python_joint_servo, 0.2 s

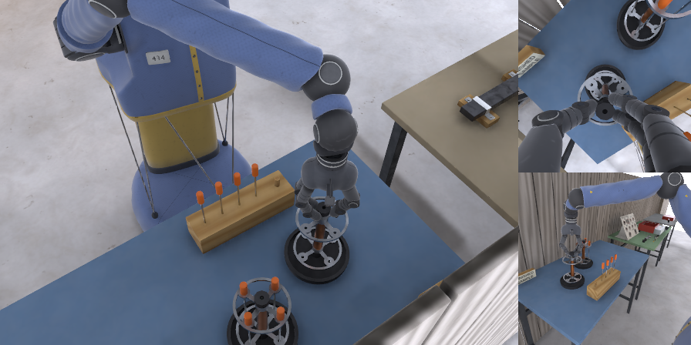R joints 137 -7 -134 72 -54 58 -71, 839 156 227, 0 1 -100, -49 -87 -1, 20, tips 0 -23 177, 15 15 178, -15 23 178. Torso joints 496. Base. Camera 1383 -193 1214, -56 20 -80, 36 93 -1
arm.servo_j([2.388, -0.128, -2.337, 1.263, -0.947, 1.017, -1.232])
arm.gripper.move(0.020)
arm.move_thumb(0.000, -0.023, 0.177)
arm.move_index(0.015, 0.015, 0.178)
arm.move_middle(-0.015, 0.023, 0.178)
torso.move(0.496)
base.move(0.000, 0.000, 0.000)

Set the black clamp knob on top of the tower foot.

arm.servo_j([2.381, -0.126, -2.333, 1.269, -0.945, 1.005, -1.227])
arm.gripper.move(0.005)
arm.move_thumb(0.000, -0.018, 0.175)
arm.move_index(0.015, 0.012, 0.177)
arm.move_middle(-0.015, 0.019, 0.177)
